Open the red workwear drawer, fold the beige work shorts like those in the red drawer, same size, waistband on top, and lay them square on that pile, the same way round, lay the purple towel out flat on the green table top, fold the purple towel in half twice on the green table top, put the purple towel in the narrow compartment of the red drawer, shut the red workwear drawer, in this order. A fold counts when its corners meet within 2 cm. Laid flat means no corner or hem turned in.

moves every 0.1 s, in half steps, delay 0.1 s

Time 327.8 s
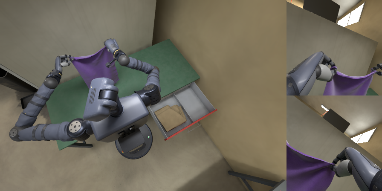C568 R434686423454564561461423551000t515542623i517551625m506545563r490543556l478542551e523729397 L379686394561542567552542426000t513454621i517445624m507455563r490457556l478458551e332690271

hold
hold
hold
hold
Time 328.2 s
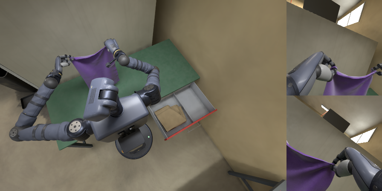C568 R434686423454564561461423551000t515542623i517551625m506545563r490543556l478542551e523729397 L379686394561542567552542426000t513454621i517445624m507455563r490457556l478458551e332690271

hold
hold
hold
hold
hold
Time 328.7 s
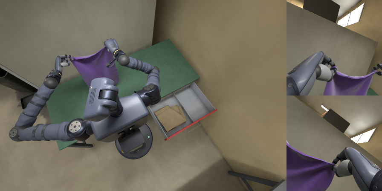C568 R434686423454564561461423551000t515542623i517551625m506545563r490543556l478542551e523729397 L379686394561542567552542426000t513454621i517445624m507455563r490457556l478458551e332690271

hold
hold
hold
hold
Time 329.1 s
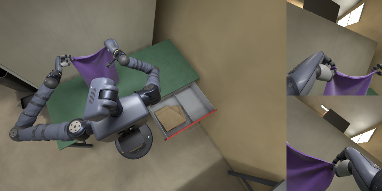C568 R434686423454564561461423551000t515542623i517551625m506545563r490543556l478542551e523729397 L379686394561542567552542426000t513454621i517445624m507455563r490457556l478458551e332690271

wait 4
R499500502 L499500502
R497500505 L497500505
R493500510 L495500511502500501500
R492500516 L493500515501498503500
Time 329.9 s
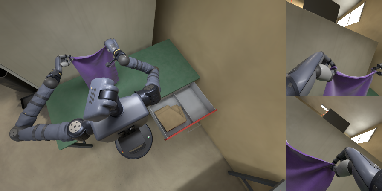C568 R433686424454564561461423551000t515542623i517551625m506545563r490543556l478542551e523729397 L378686395561542567552542426000t513454621i517445624m507455563r490457556l478458551e332691272

R489500521502500501500 L490500520502498504500
R486498525 L486500525502498504500
R482498531 L482500531504496505500
R479500536 L479498536504496505500
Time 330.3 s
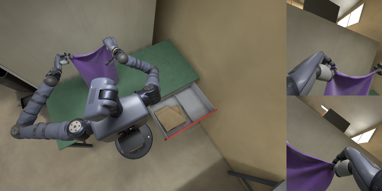C568 R431686429453563562462423550000t515542623i517551625m506545563r490543556l478542551e521729398 L376686400559543569552545427000t513454621i517445624m507455563r490457556l478458551e332692276

R476500541501500503500 L476500541504496505500
R472500546502502504500 L474500547506494506500
R471500553503502502500 L472500551507494507500
R470500554503500502500 L469498551506494509500
